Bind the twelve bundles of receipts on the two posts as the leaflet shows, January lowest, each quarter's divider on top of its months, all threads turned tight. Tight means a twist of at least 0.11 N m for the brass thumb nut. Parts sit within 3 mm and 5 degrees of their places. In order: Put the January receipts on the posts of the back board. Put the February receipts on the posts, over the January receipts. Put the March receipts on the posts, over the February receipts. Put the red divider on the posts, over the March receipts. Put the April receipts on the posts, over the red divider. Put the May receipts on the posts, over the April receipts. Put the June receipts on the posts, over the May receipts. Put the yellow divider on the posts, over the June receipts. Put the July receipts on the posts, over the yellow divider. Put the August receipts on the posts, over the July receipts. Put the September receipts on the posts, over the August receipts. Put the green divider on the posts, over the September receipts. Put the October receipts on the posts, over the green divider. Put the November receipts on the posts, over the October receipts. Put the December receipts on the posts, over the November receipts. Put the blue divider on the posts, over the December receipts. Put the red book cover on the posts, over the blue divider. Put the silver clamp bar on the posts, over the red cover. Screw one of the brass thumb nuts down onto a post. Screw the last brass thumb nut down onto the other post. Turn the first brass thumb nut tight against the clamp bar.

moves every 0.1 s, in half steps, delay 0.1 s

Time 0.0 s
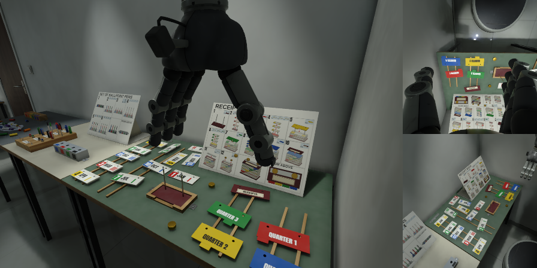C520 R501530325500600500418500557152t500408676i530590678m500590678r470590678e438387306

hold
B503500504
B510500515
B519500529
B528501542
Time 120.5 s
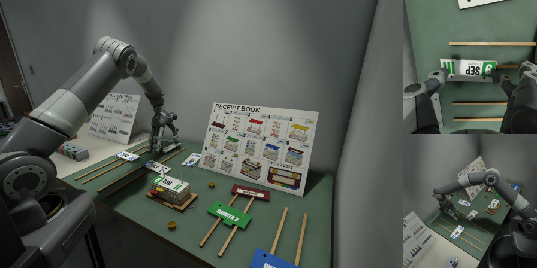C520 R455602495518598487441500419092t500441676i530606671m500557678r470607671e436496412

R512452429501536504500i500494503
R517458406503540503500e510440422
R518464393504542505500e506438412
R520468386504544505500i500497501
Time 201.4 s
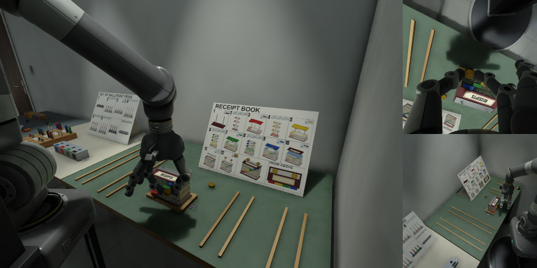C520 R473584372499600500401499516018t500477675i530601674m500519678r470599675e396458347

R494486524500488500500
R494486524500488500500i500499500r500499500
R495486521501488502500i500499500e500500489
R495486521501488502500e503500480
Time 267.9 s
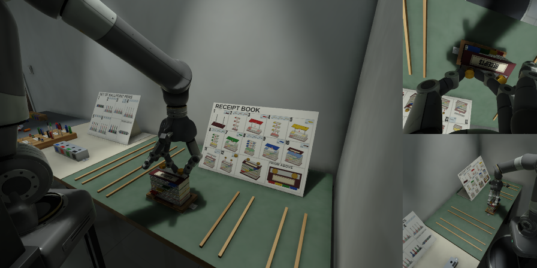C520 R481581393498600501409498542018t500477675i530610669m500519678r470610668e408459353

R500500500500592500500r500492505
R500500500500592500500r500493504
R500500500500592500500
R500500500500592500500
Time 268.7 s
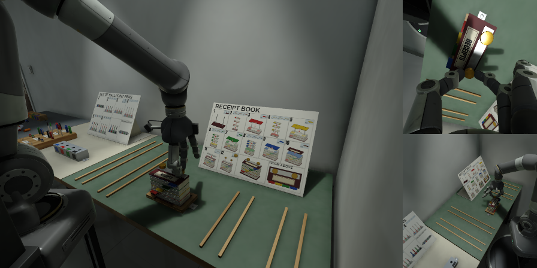C520 R481581393501600501531498595018t500477675i530604673m500519678r470599675e407459352

R500500500501592502500
R500500500500592500500
R500500500500592500500
R499500498502592499500
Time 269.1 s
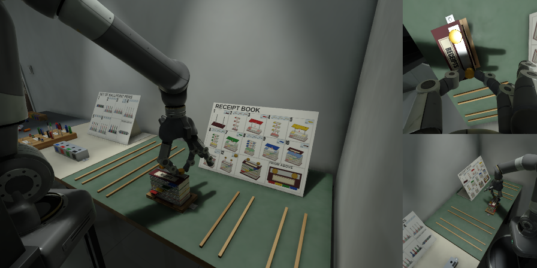C520 R481581393501600500586499551018t500477675i530608670m500519678r470598675e407459352

R500500500500592500500
R500500500500592500500
R500502500500592500500
R499500498500592500500
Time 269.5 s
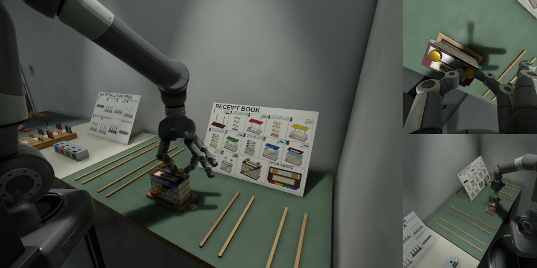C520 R481581392502600500598498482018t500477675i530608670m500519678r470598675e407459352

R500500500500590500500
R500500500500592500500
R500500500500594500500
R500502500500596500500
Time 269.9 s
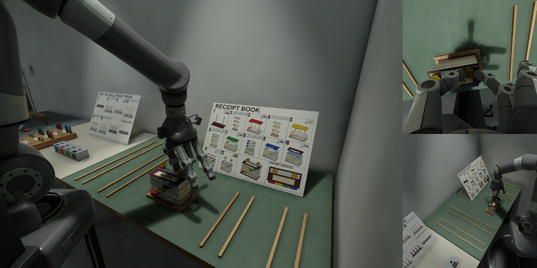C520 R481581392501600499562498421018t500477675i530608670m500519678r470598675e408459353

R500500500500596500500
R500500500500596500500
R500502500500596500500
R500500500500588500500t500506498m500490497r500499500
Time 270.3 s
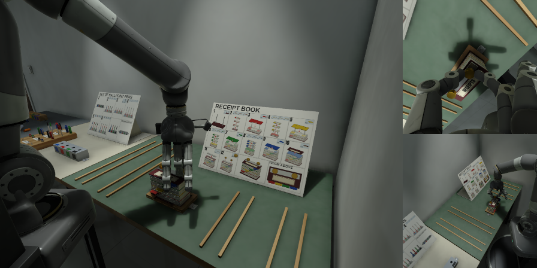C520 R481581392500600498491498400018t500477675i530608670m500519678r470598675e408459354

R500500500500554500500t500502499m500496499
R500498500t500499500m500501500r500501500
Rt500498500m500502500r500501500
R500498500500492500500t500497500m500503500
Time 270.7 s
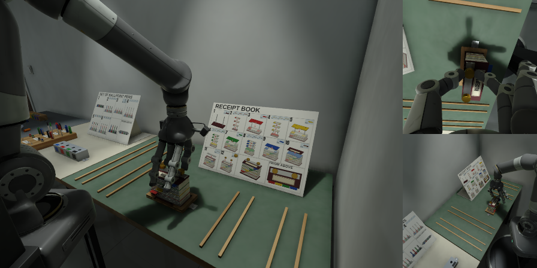C520 R481581392499600499451498413020t500476675i530608670m500520678r470597675e408459354

R500498500500458500500t500497500m500503500
R500500500500422500500
R500500500500406500500i500508494m500503500r500513492
R500500500500404500500i500511492r500519488
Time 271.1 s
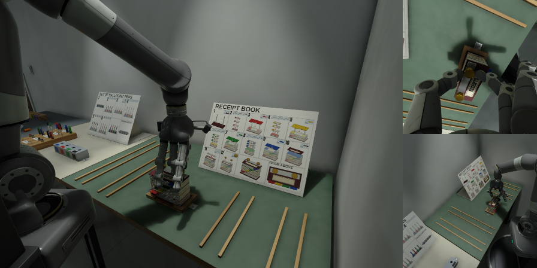C520 R481581392499600498481498402026t500473676i530608670m500523678r470598675e408459354

R500500500502404499500i500509494r500519487
R500500500502404499500r500514490
R500500500500406500500i500506495r500509492
R500500500500408500500i500508493r500506495
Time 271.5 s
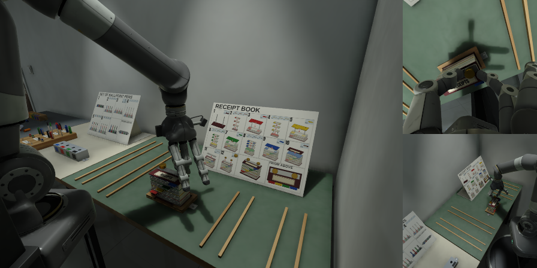C520 R481581392501600499553499415029t500473676i530616664m500525678r470618663e408459353

R500500500500408500500
R500500500500408500500r500502498
R500500500500408500500t500499500i500502498
R500500500500408500500
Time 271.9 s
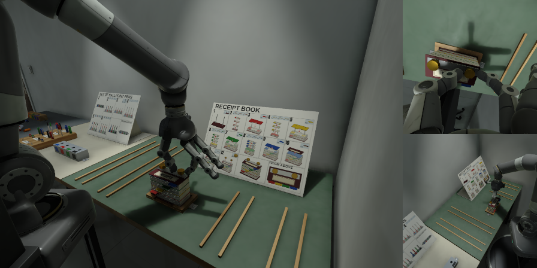C520 R481581392501600500596499472029t500473676i530624658m500525678r470624657e407459352

R500498500500410500500
R500500500500410500500
R500500500500408500500
R500500500500408500500
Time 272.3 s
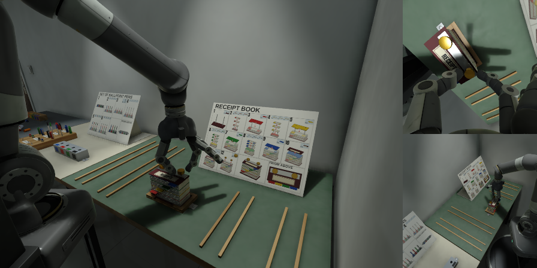C520 R481581393501600501591498542030t500472676i530625657m500525678r470624657e407459352

R502500499500408500500
R502500499500410500500
R500500500500410500500
R500500500500408500500
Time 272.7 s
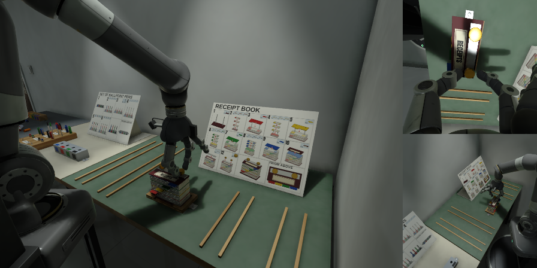C520 R481581393500600502540498592030t500472676i530625657m500525678r470624657e407459352

R500500500500408500500
R500500500500410500500
R500500500499410498500
R500500500499408498500
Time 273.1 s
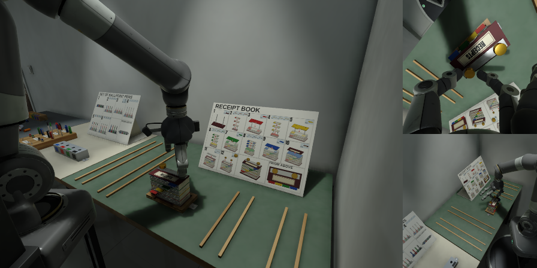C520 R481581393499600502470498595030t500472676i530625657m500525678r470624657e408459353

R498500501500408500500t500504500m500496500
R498500501500408500500m500495500
R500502500500408500500t500504500m500495500
R500500500500438500500t500504500m500495500
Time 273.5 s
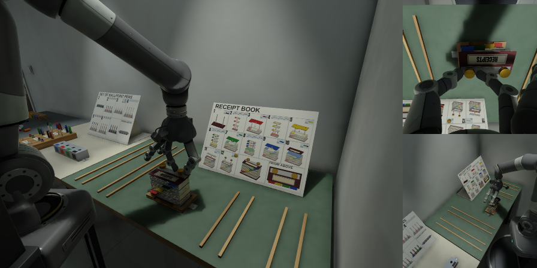C520 R481581393499600501414499551025t500474676i530625657m500523678r470624657e408459353

R500500500500478500500t500504500m500495500
Rt500501500m500497499
Rt500504499i500496503m500492497r500497503
Rt500508497i500493506m500487495r500494505
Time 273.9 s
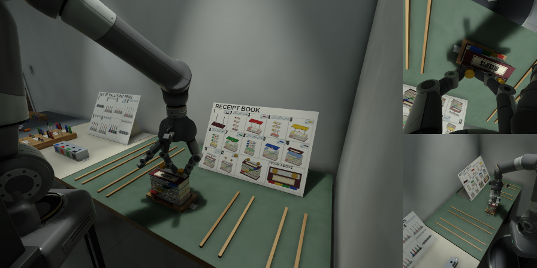C520 R481581393499600501403499525020t500476676i530625657m500520679r470624657e408459353

Rt500509496i500492506m500486494r500493506
R500500500500502500500t500510496i500492506m500485494r500492506
R502500499500534500500i500492506r500492506
R502498499500574500500i500492505r500492506
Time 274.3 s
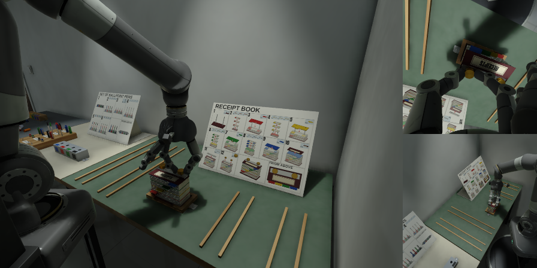C520 R481581393499600501404499526018t500477675i530616663m500519678r470618663e408459353

R502498499500590500500t500509497i500492505r500492505
R499498498500592500500i500492505r500492505
R499498498500592500500i500492504r500492505
R500500500500592500500i500492504r500492505
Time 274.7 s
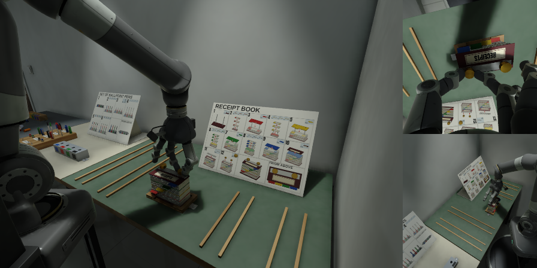C520 R481581393499600501439499579018t500477675i530607669m500519678r470608669e408459353

R500500500500592500500i500493504r500492504
R499498498500592500500r500493503
R499498498500592500500i500496503r500495502
R500500500500592500500i500496502r500496502
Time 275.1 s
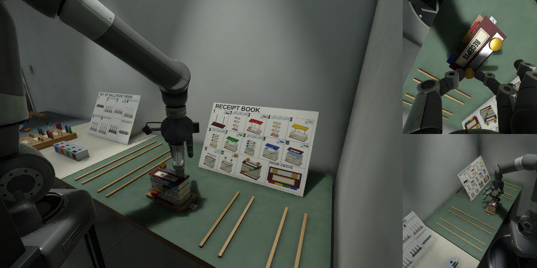C520 R481581392500600501506499600018t500477675i530599674m500519678r470598675e408459352

R500500500500590500500
R499500498502590499500
R497498499502592499500
R498498501501592502500
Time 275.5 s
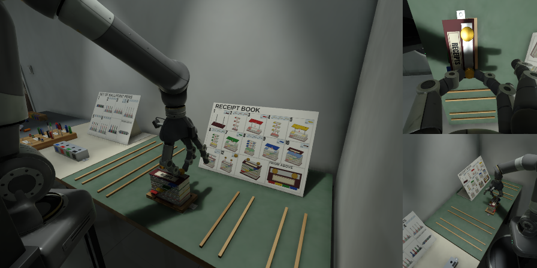C520 R481581392501600501563499577018t500477675i530595676m500519678r470595676e407459352

R500500500501592502500
R500500500500592500500
R497498499500592500500
R498500501500592500500
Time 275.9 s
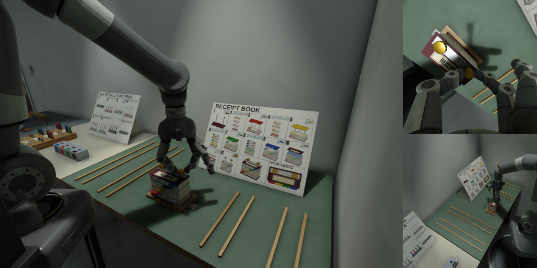C520 R481581392502600500600498507018t500477675i530595676m500519678r470594677e407459352

R500500500500590500500
R498500501500590500500
R498500501500592500500
R500500500500594500500
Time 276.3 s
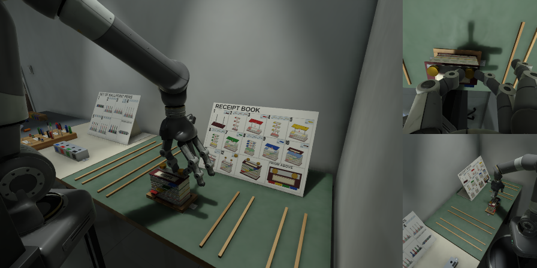C520 R481581392501600499580498440018t500478675i530595676m500519678r470594677e407459353

R500500500500596500500
R500500500500596500500
R500500500500596500500
R500500500500596500500
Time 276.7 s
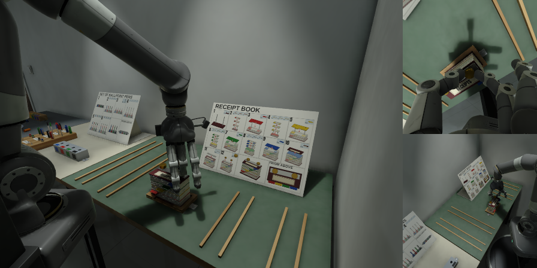C520 R481581392500600498518498402018t500477675i530595676m500519678r470594677e408459354

R500500500500596500500m500486495
R500498500500570500500t500504499m500493498
R500498500500530500500t500499500m500501500
R500498500t500498500m500502500
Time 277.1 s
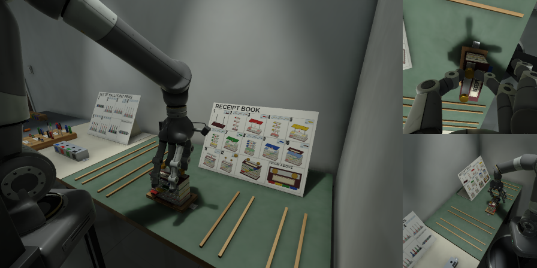C520 R481581392499600498453498412018t500477675i530595676m500519678r470594677e408459354

R500496500t500497500m500503500
R500496500500472500500t500497500m500503500
R500500500500432500500
R500500500500410500500i500514493m500503500r500515492
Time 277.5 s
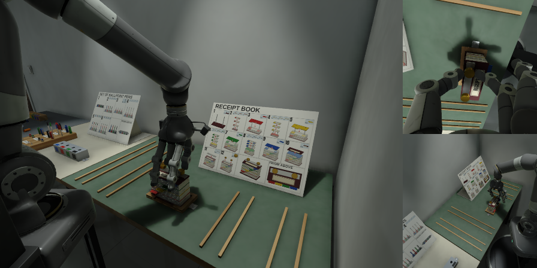C520 R481581392499600498458498409024t500474676i530595676m500522678r470594677e408459354

R500500500500404500500i500520489r500517491
R500500500502404499500i500522486m500502500r500520488
R500500500500404500500t500499500i500516489r500516489
R500500500500404500500i500511491r500513490
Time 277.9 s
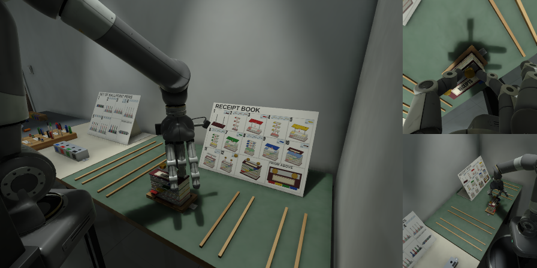C520 R481581392501600499529499404028t500473676i530612667m500525678r470610668e408459353

R500500500500406500500i500507495r500509493
R499500498500408500500
R500500500500408500500i500504497r500502498
R501500502500410500500i500502498
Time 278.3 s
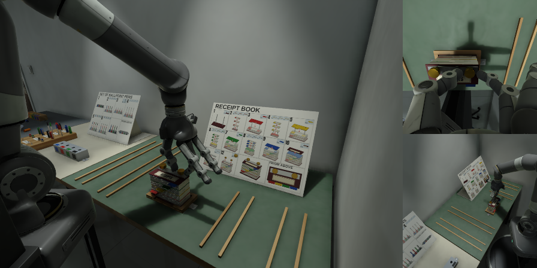C520 R481581392501600499586498449030t500472676i530623659m500525678r470624658e407459352

R500500500500410500500r500501499
R500500500500408500500r500504496
R500500500500408500500i500503497
R502500499500408500500r500503497
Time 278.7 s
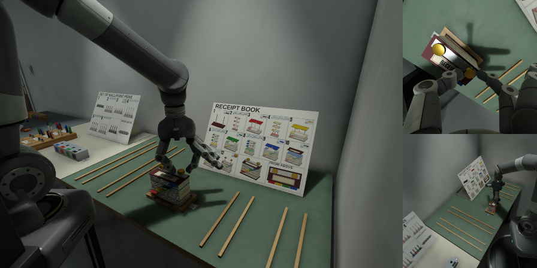C520 R481581393502600501598498519030t500472676i530622660m500525678r470622659e407459352

R500500500500410500500r500504497
R500500500500410500500
R500500500500408500500r500502498
R500500500500408500500
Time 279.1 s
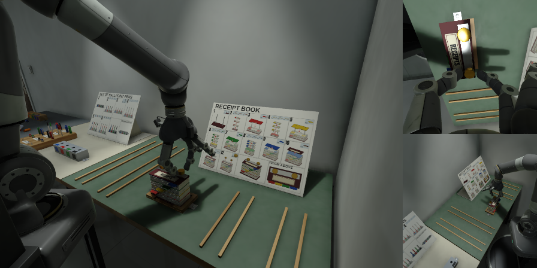C520 R481581393501600502562498579030t500472676i530622659m500525678r470624657e407459352

R500500500500410500500
R500500500500410500500
R500500500499408498500
R500500500499408498500
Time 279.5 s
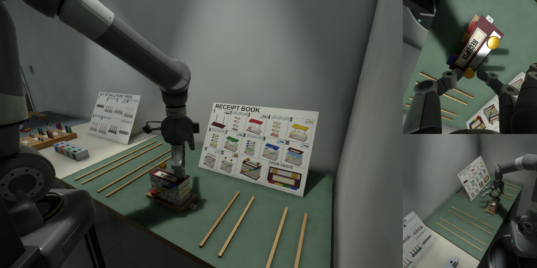C520 R481581393500600502495498600030t500472676i530622659m500525678r470625657e408459352

R500500500500408500500
R500500500500408500500i500502498m500499500
R500500500500408500500t500505500m500495500
R500500500500408500500
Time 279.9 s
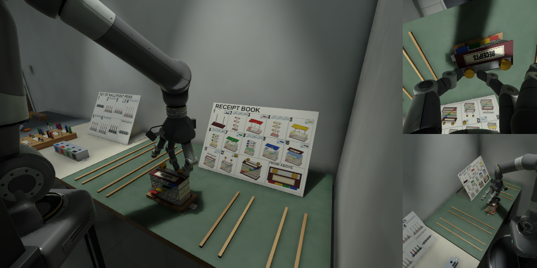C520 R481581393499600502430498571030t500472676i530622659m500525678r470625657e408459353

R500500500500424500500i500503497m500495500
R500500500500462500500t500505500m500495500
Rt500502500i500503497m500496499
Rt500505498i500501499m500491496r500495504
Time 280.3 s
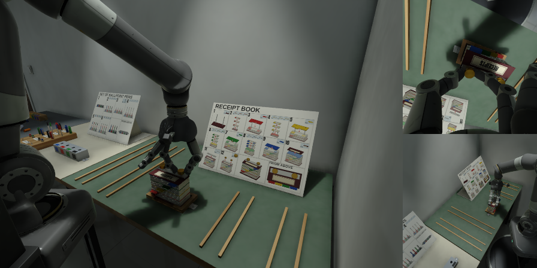C520 R481581393498600501403498525021t500476676i530621660m500521679r470625657e408459353

Rt500508497i500497503m500486494r500493506
Rt500509496i500493505m500486494r500493506
R500500500t500510497i500492506m500485495r500492506
R500500500500518500500i500492506r500492506
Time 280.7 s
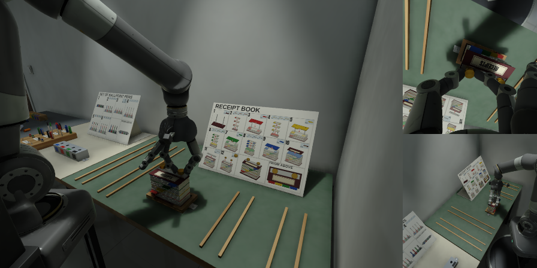C520 R481581393498600501403498526019t500477676i530617664m500519678r470619662e408459353

R500500500500558500500i500492505r500492506
R500500500500586500500i500493504r500492505
R500500500500592500500i500496502r500492505
R500500500500592500500i500494503r500492505
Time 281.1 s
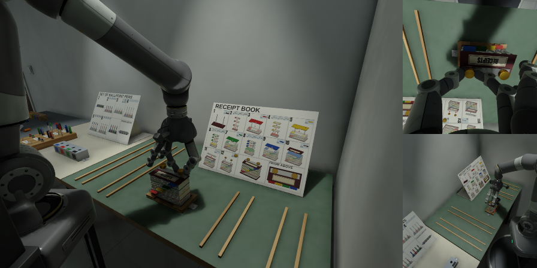C520 R481581393499600502420498561019t500477676i530607671m500519678r470610669e408459353

R500500500500592500500i500493504r500492505
R500500500500590500500
R500500500500590500500i500495503
R500500500501592502500
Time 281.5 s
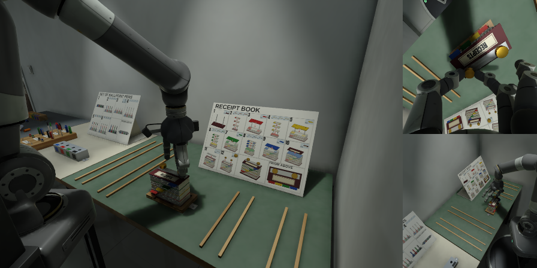C520 R481581393500600502480498598019t500477676i530600674m500519678r470600674e408459353

R500500500501592502500
R500500500500590500500
R500500500500590500500
R500500500500592500500
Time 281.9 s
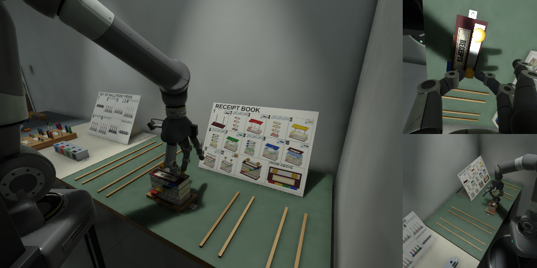C520 R481581393501600501549498587019t500477676i530597676m500519678r470599675e407459352

R500500500500592500500
R500500500500590500500
R500500500500590500500
R500500500500592500500
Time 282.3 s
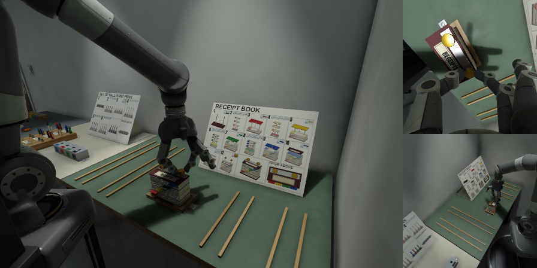C520 R481581393501600500594499534019t500477676i530597676m500519678r470599675e407459353

R499500498500592500500
R500500500500590500500
R500500500500590500500
R500500500500592500500
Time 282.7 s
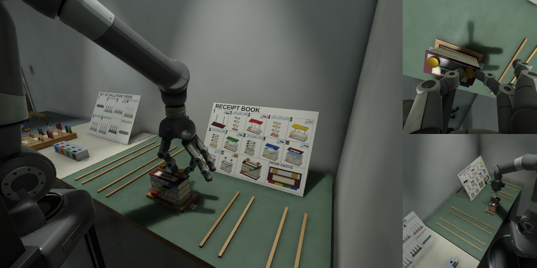C520 R481581392501600499593499464019t500477676i530597676m500519678r470599675e407459353

R500500500500594500500
R500500500500594500500
R500500500500594500500
R500500500500596500500
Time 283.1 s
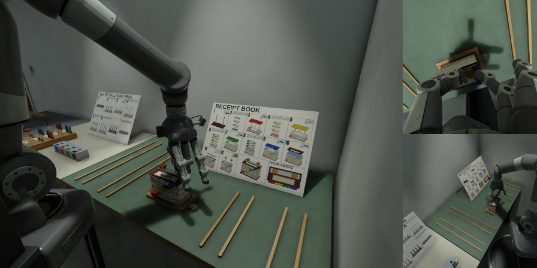C520 R481581392500600499545499411019t500477676i530597676m500519678r470599675e408459354

R500500500499596498500
R500500500499594498500
R500500500500582500500t500506498m500490497
R500500500500546500500t500501499m500498499
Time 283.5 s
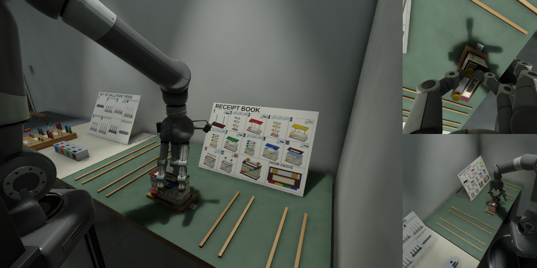C520 R481581392500600498473498404019t500477676i530597676m500519678r470599675e408459354

R500498500t500499500m500501500
R500498500500500500500t500497500m500502500
R500498500500490500500t500497500m500503500
R500502500500462500500t500496500m500503500
